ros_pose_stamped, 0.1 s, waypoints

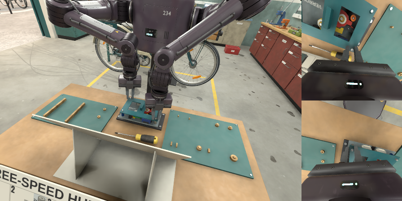R 309 -84 71, 0 0 -100, -33 94 0, 15. L 416 84 72, 0 0 -100, -32 95 0, 15. Base. Camera 908 144 548, -78 -15 -61, -25 97 8
right_pose: {position: {x: 0.3088, y: -0.0842, z: 0.0714}, orientation: {x: 0.169, y: -0.986, z: -0.002, w: 0.000}}
right_gripper: {position: 0.0149}
left_pose: {position: {x: 0.4161, y: 0.0836, z: 0.0722}, orientation: {x: 0.164, y: -0.986, z: 0.002, w: 0.001}}
left_gripper: {position: 0.0151}
base: {forward: 0.0000, left: 0.0000, turn_left: 0.000}

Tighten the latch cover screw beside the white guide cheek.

right_pose: {position: {x: 0.3093, y: -0.0839, z: 0.0718}, orientation: {x: 0.427, y: -0.904, z: -0.002, w: 0.002}}
left_pose: {position: {x: 0.4163, y: 0.0842, z: 0.0729}, orientation: {x: 0.425, y: -0.905, z: 0.001, w: 0.001}}
base: {forward: 0.0008, left: 0.0005, turn_left: 0.000}
